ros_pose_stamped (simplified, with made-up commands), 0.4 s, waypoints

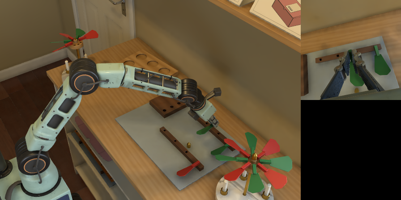R 696 -198 960, 54 2 -84, 4 -100 0, 9. Base. Camera -91 -937 2019, 41 62 -67, 83 -56 -2
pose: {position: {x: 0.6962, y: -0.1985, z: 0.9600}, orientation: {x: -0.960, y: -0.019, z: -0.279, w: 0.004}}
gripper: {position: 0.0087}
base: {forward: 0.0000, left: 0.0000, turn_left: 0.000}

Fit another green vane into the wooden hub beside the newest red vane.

pose: {position: {x: 0.6491, y: -0.0742, z: 1.0278}, orientation: {x: -0.957, y: -0.096, z: -0.272, w: 0.029}}
gripper: {position: 0.0000}
base: {forward: -0.0001, left: 0.0000, turn_left: 0.000}
